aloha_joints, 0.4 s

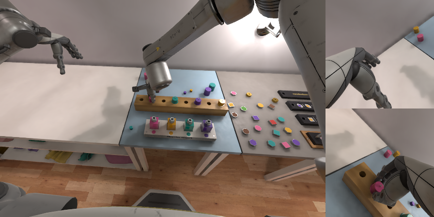R joints 119 20 -119 94 -109 38 -82, 585 96 71, 0 1 -100, 95 30 0, 22, tips 15 30 134, 26 68 135, 7 67 135, -11 44 68. L joints 35 78 -14 118 68 -83 41, 608 441 234, 0 0 -100, -100 0 0, 104, tips 9 10 133, 25 -112 135, 6 -113 135, -11 -113 131. Torso joints 624. Base. Camera 132 9 538, 64 5 -77, 7 -100 0
[0.604, 1.365, -0.242, 2.065, 1.187, -1.440, 0.713, 1.00, 0.009, 0.010, 0.133, 0.025, -0.112, 0.135, 0.006, -0.113, 0.135, -0.011, -0.113, 0.131, 2.083, 0.344, -2.082, 1.642, -1.901, 0.656, -1.426, 0.21, 0.015, 0.030, 0.134, 0.026, 0.068, 0.135, 0.007, 0.067, 0.135, -0.011, 0.044, 0.068, 0.624, 0.000, 0.000, 0.000]

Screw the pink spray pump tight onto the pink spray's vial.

[0.608, 1.364, -0.244, 2.066, 1.186, -1.442, 0.715, 1.00, 0.009, 0.010, 0.133, 0.025, -0.112, 0.135, 0.006, -0.113, 0.135, -0.011, -0.113, 0.131, 2.261, 0.230, -2.291, 1.635, -1.770, 0.437, -1.348, 0.06, 0.016, 0.044, 0.130, 0.025, 0.061, 0.133, 0.006, 0.059, 0.132, -0.011, 0.044, 0.063, 0.625, 0.000, 0.000, 0.000]
